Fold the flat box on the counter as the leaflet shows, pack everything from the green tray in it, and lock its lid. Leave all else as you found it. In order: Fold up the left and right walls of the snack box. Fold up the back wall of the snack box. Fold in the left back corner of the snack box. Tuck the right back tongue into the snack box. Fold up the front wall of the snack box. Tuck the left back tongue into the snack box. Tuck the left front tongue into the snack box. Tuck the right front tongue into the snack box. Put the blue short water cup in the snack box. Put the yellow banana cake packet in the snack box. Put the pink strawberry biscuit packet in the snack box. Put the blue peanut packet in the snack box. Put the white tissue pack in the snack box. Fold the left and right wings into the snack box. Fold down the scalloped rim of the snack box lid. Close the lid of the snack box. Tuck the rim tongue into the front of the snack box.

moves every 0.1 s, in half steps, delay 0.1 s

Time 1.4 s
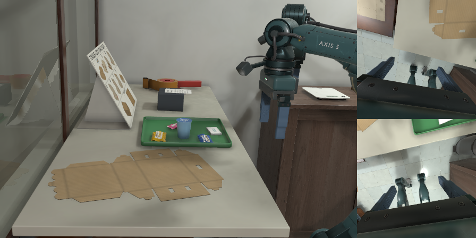C517 R584567553500600500493500600110e610525621 L556573470500600500493500600110e618529428

hold
R500496500 L500496500
R500486500e500484500 L500484500e500486500
R500470500e500468500 L500470500e500468500
R500458500e500460500 L500458500e500458500
R500450500e501456499 L500450500e500456503
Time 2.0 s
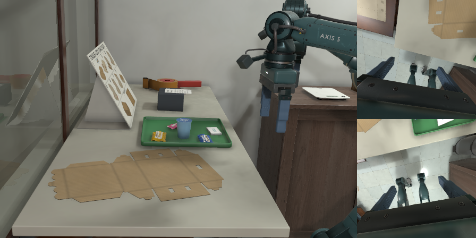C517 R584560553500600500493500600110e610519621 L556567469500600500493500600110e618523428

R500450500e501456499 L500450500e500458503
R500460500e500462500 L500460500e500460500
R500466500e499464501 L500466500e500462500
R500464500e500462500 L500464500e500462500
R500462500e500462500 L500462500e500462500
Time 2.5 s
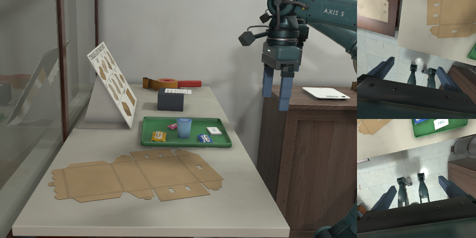C517 R584549553500600500493500600110e610508621 L556555469500600500493500600110e618512428

R500460500e500462500 L500460500e500462500
R500462500e500462500 L500462500e500462500
R500462500e500462500 L500462500e500462500
R500464500e500462500 L500464500e500462500
R500472500e499466501 L500472500e500466497
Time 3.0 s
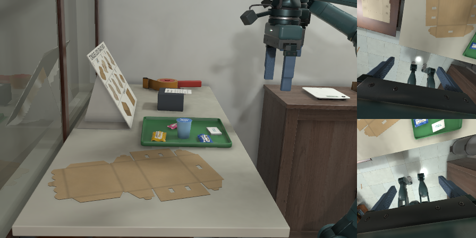C517 R584538553500600500493500600110e610497621 L556545469500600500493500600110e618501428

R500484500e497476503 L500484500e500476497
R500496500 L500496500
hold
hold
hold
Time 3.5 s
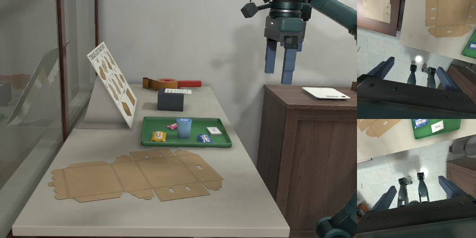C517 R584536553500600500493500600110e610494621 L556543469500600500493500600110e618498428

hold
hold
L497502500499502501500
L492504500497506506500
L487508502495508509500
L482510502492512511500
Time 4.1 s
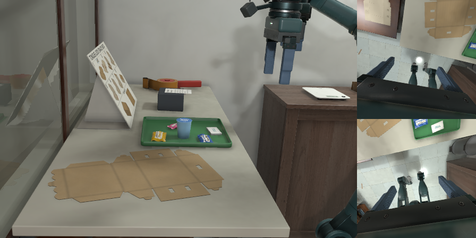C517 R584536553500600500493500600110e610494621 L554544470496600498497502600110e617499428

L476512502488516516500
L472514503486520520500
L469512506486524523500
L463512509484528526500
L459510514479534527500
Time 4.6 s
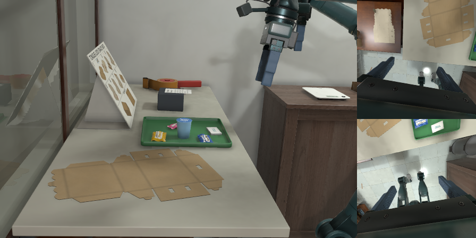C517 R584536553500600500493500600110e610494621 L546547471475596488515516597110e617499429

L457506522478540532500e494508503
L455502532477546533500e493512502
L457496542475550534500e494510503
L460492553473556537500e494508503
L465488566471562539500
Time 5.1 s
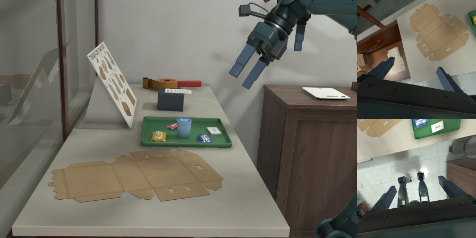C517 R584536553500600500493500600110e610494621 L534547481440579487546547575110e615501430

L470482574470566540500
L478476578467568543500
L483470578464570546500
L489464570459572549500
L494462558454572550500
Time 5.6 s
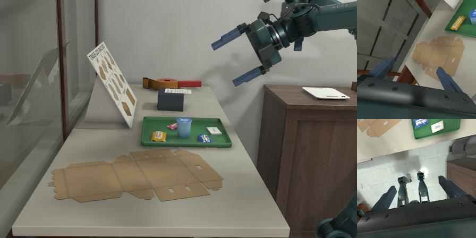C517 R584536553500600500493500600110e610494621 L529540502413547516549585518110e615503429

L502466549449572553500
L518474545445574555500
L535486547440576556500
L551494557438578559500
L568502568435580562500
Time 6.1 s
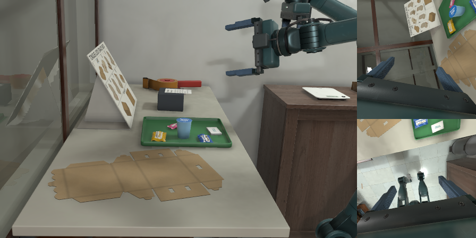C517 R584536553500600500493500600110e610494621 L536534516423521560487587452110e619505422

L581506572436582564500
L586512569441582565500
L589520557445582566500
L587530542446580565500
L580542524448576566500
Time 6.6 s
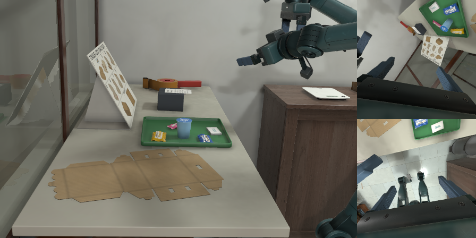C517 R584536553500600500493500600110e610494621 L559539532469530590411522461110e618509421

L572552506449574565500
L562560487449572559500
L549564469450570555500e492518506
L536564457452566551500e492524503
L523562444453562546500e493516504
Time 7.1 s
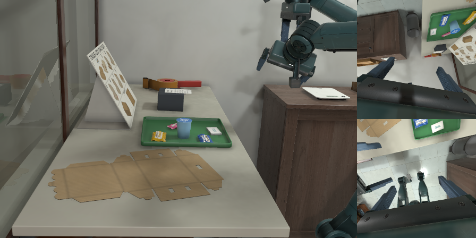C517 R584536553500600500493500600110e610494621 L575556527501564577412465530110e616514422

L513556437454560542500e494516503
L504552432455556535500e494518503
L498544429457550531500e493510507
L493536429458544526500e494508506
L489528431461540521500e493510507
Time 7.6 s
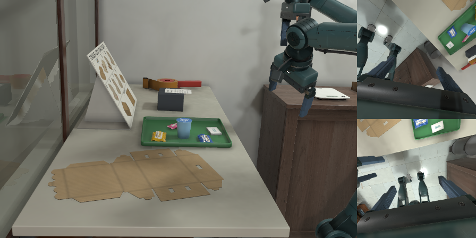C517 R584536553500600500493500600110e610494621 L575569508506590542454465582110e615517423

L487520435464536515500e494510506
L487514438466530512500e496508504
L487510444471526511500e496508504
L489506451473522508500e496508504
L489502459477518506500e497506503
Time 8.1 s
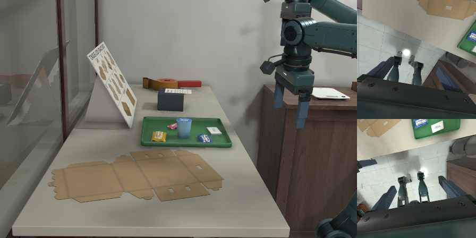C517 R584536553500600500493500600110e610494621 L572573492502599512483488598110e614520424

L491500466482514505500e499504501
L495500473486510503500e499504501
L495500482490506502500
L498500490494504500500
L500500497
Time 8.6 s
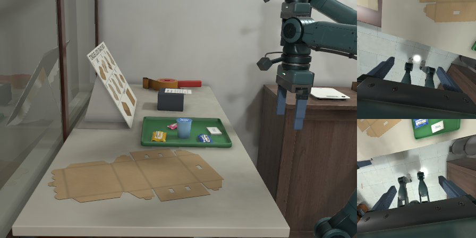C517 R584536553500600500493500600110e610494621 L570573486500600500492500600110e614521424

hold
hold
B502499501
L500500500 B510496505
B521492511
B532488516
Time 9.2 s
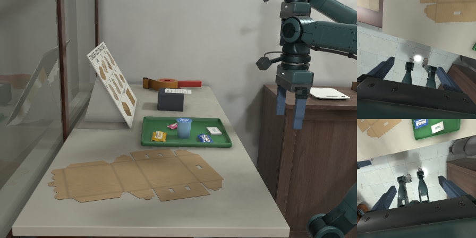C517 R582536552500600500492500600110e604494621 L568572485500600500491500600110e611521424

B541484521
B548481525
B554479527
B558478529
B560477531
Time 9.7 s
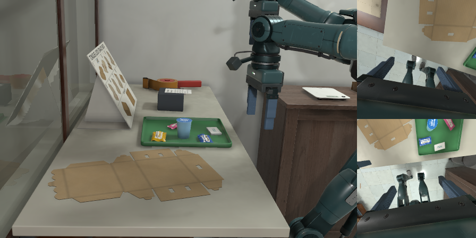C517 R553536550500600500483500599110e567494621 L545573482500600500482500598110e593521425

B560478531
B557479530
B553480527
B547482524
B539485520
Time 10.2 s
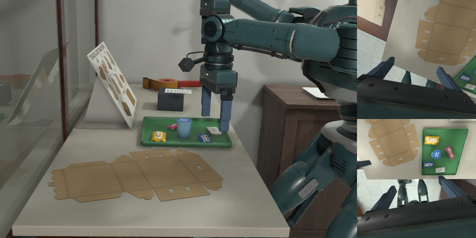C517 R518536544500600500472500596110e526494615 L518573475500600500471500596110e573521424

B530488516
B520492511
B510496505
hold
hold
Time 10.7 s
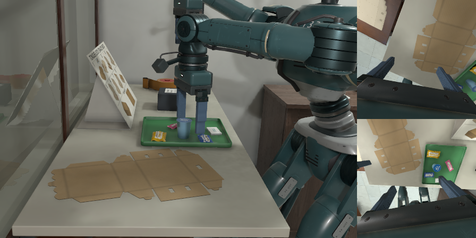C517 R505536540500600500468500595110e513494613 L508573471500600500467500594110e566521423

hold
hold
hold
hold
hold
hold
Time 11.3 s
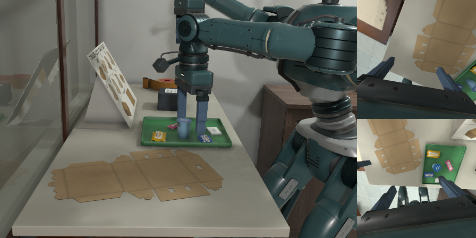C517 R505536540500600500468500595110e513494613 L509573472500600500467500595110e566521423

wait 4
L485540513500500500496
L471580528500500500492
L465596530
L467594529499500501497
L471596528
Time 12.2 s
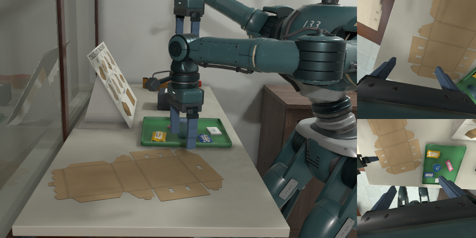C517 R505536540500600500468500595110e513494613 L503589477501600500467500594099e559530430

L475594523500500503497
L483588515
L490578507
L497562503
L500548500
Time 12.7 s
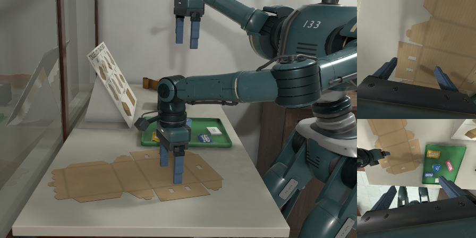C517 R505536540500600500468500595110e513494613 L498613482500600500467500594096e556541436

L501532499
L500522500500500500497
hold
hold
hold
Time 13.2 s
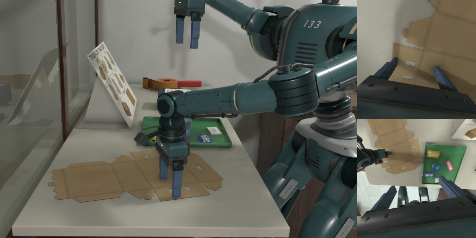C517 R506536540500600500468500595110e513494613 L498618482500600501467499595094e556544437

hold
hold
L500508497
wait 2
L503508491
L507506481
L512506467
L515506459
L512506464
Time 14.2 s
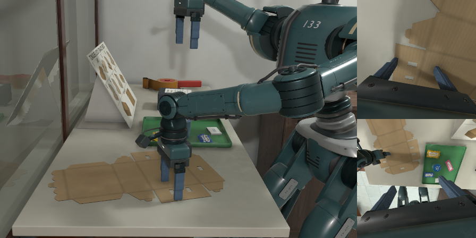C517 R505536540500600500468500595110e513494613 L500618476499600500467499594093e558543433

L508506474
L505504486
hold
hold
hold
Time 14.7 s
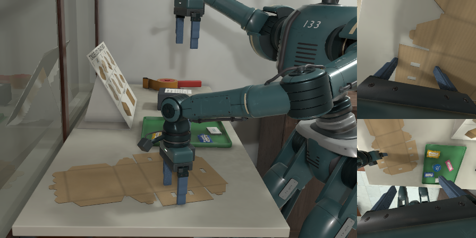C517 R505536540500600500468500595110e513494613 L501618473499600500467499594093e560543431

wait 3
R483550492 L514478494499502499482
R464600485499500499492 L531456488497502497473
R457618484 L539468485
R459616485497500500492e480546489 L544496486
R460616484 L529518489
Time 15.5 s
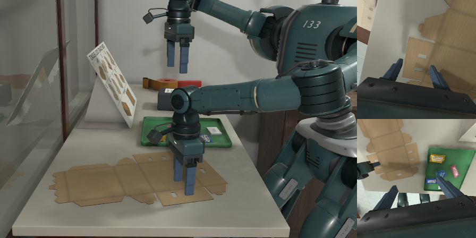C517 R497560537501600499468501595097e508505611 L509613470500600499468501595066e565539425

R459616483497500500496 L513530495499500499500
R457618484 L503526500
R459618485497502500500 L499516501
R463618484 L500508500
R466616487496500502500e489552471
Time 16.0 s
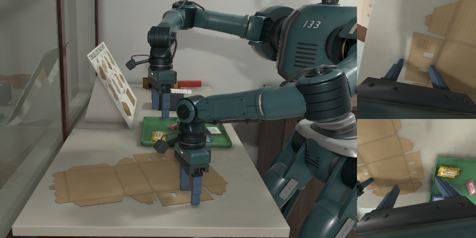C517 R486592533502600498468502595093e503521604 L510618470501600498468502595066e566542425

R474606489 Le497492500
R484592493
R493574496
R499558499
R500540500
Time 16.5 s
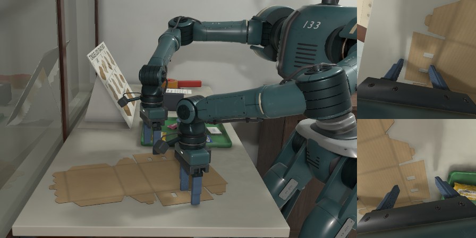C517 R483615531501600497468503595093e502532599 L510618470501600499468501595066e566541425

R499526501
R500512500
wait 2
R500504500
R500506500
R500508500
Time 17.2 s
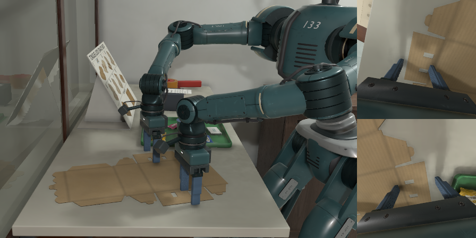C517 R483619531501600497468503595093e502534598 L510618470501600499468501595066e566541425

hold
hold
hold
hold
hold
R505504489 L500504500
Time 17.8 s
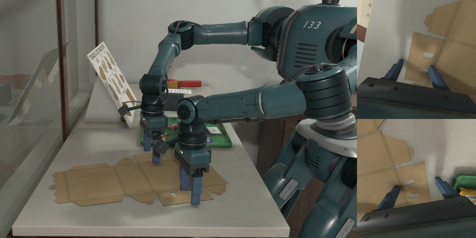C517 R483619531500600498468502595093e502534598 L510618470501600499468501595066e566541425

R511502480 L500504503
R512502479
R505500486
R504498490
R501494496
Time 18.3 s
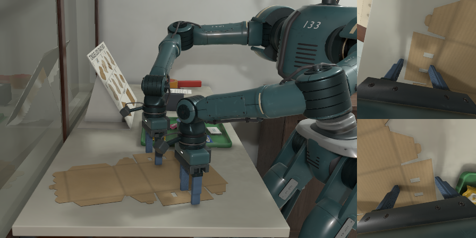C517 R485619528501600497468503595093e502534595 L510618470501600499468501595066e565541425

R500494497
R499496499 L501504501500502500500
R496498507 L500502500506502503500
R495500514 L500502500510500504500
R496504513506500503500 L499502504
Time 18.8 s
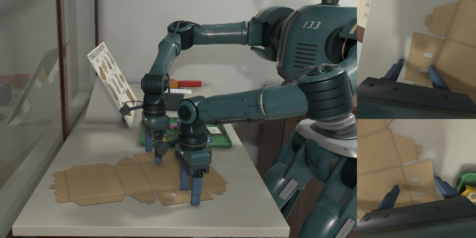C517 R484618529501600497468504595093e502534597 L510618470499600503468497595066e567541423

R499508507510500504500 L497502509
R499506501 L497502511
R499502501503502500500 L496502513
L496498510
R500502500 L499494507
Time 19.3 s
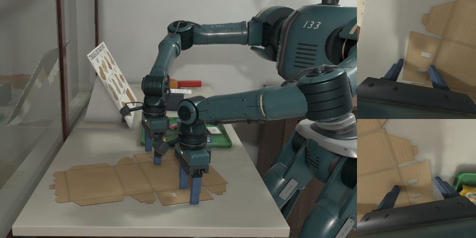C517 R484619530499600501469498595093e502534595 L510618472499600503468497595066e566542425

L499494501
L500496500
R501500499496500499500 L501498493
R501498499491500497500 L504500487
R500500497491500497500 L501504493
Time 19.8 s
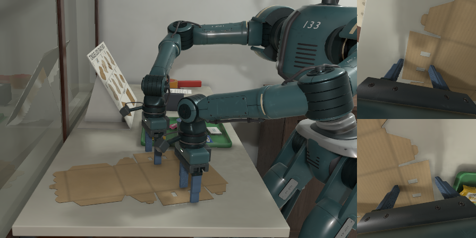C517 R484619530500600498469502595093e502534597 L510617471499600503468496595066e567541424

R501502496 L500508503
R501500493 L497506509
R505500489 L496502510
R504496490 L497496509501500501500
R501490496499500499500 L499488504503500500500
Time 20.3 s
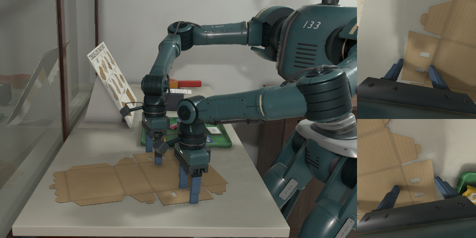C517 R484619528501600497469503595093e502534596 L509618472499600503468496595066e566542425

R501478496491498497500 L499478504509500503500
R503470494486498495500 L497472506514500505500
R503466491481500493500 L497470509519500507500
R503468491480500495500 L496470510520500508500
R503480494486500495500 L496482507
